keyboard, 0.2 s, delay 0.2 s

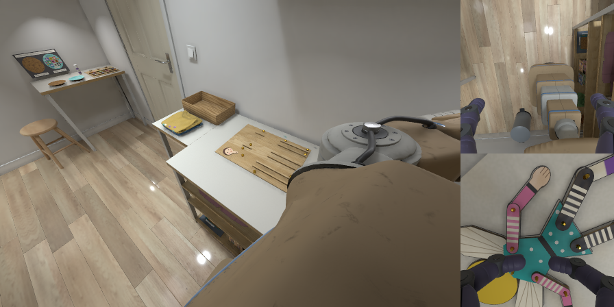R 569 537 333, 0 100 0, -97 0 -26, 25, tips 0 -21 131, 0 20 131. L -375 175 43, 0 100 0, 64 0 77, 126, tips 0 75 146, 0 -74 147. Base. Head -50 45. Camera 584, 0 71 71, 100 0 0

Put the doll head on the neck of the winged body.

R> a43 w20 q4 x1 L> w1
